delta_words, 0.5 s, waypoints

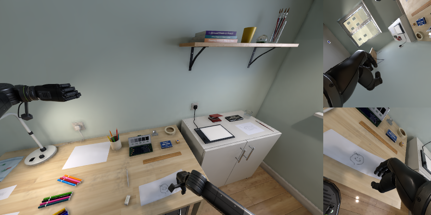R 113 700 315, 3 99 -13, -22 14 97, 25, tips 15 27 125, 21 67 125, 4 67 125, -13 68 121, -28 69 109. L -426 198 518, 35 13 93, -93 -5 36, 6, tips 17 -32 106, 18 -62 108, 7 -43 74, -10 -40 66, -21 -39 60. Camera 759, 0 48 88, 100 0 0

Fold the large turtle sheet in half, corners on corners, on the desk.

R right 33 down 40 away 3 tipaway 0 open 1t500500500i500500500m500500500l500499500 L right 1 tipaway 0t500500500i500500500m500499500r500500500l500500500
